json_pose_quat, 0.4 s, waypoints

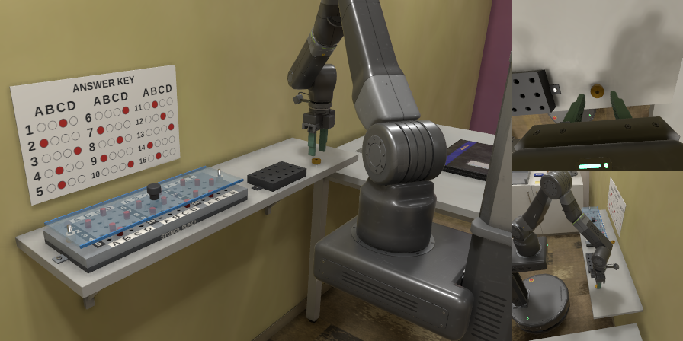R 470 -339 47, 0 0 -100, 0 -100 0, 47. Base. Camera -270 814 498, 61 -71 -36, -76 -65 1
{"arm": {"position": [0.470, -0.339, 0.047], "rotation": [0.002, -1.000, 0.001, 0.000], "gripper": 0.047}, "base": [0.000, 0.000, 0.000]}

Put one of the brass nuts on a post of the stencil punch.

{"arm": {"position": [0.470, -0.338, 0.017]}}
